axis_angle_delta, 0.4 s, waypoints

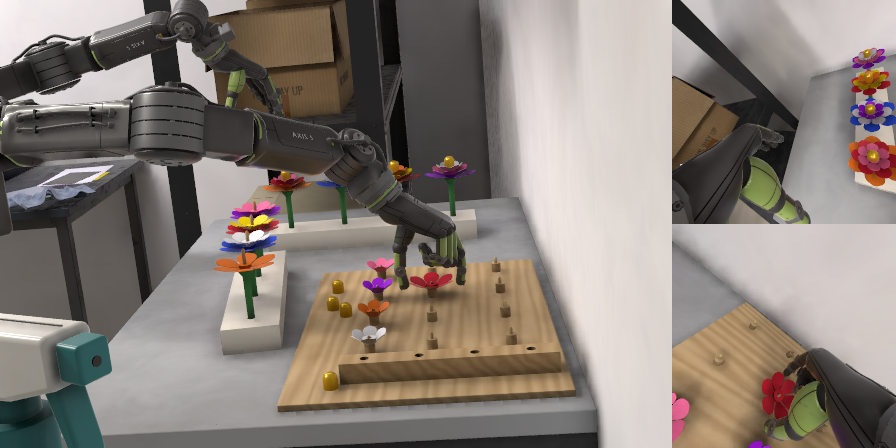R 569 -541 37, 0 -1 -100, 75 -67 1, 45, tips 15 6 125, 15 88 126, 7 43 74, -10 40 66, -21 40 60. L 646 36 236, 0 0 -100, -100 0 0, 96, tips 15 12 123, 21 -106 124, 4 -106 125, -13 -107 122, -28 -104 102. Base. Camera -356 -1619 482, 56 79 -24, 80 -59 -10

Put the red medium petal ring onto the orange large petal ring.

right position: 0.0 0.0 0.1; rotation: 0.09 -0.26 0.96 0.4; gripper: 3.7; thumb: 0.0 0.5 0.0; index: 0.0 -0.4 0.0; middle: 0.0 0.0 0.0; ring: 0.0 0.0 -0.1; little: -0.1 0.0 -0.1
left position: 0.0 0.0 0.0; rotation: -0.71 -0.71 -0.04 0.1
base: 0.0 0.0 0.0
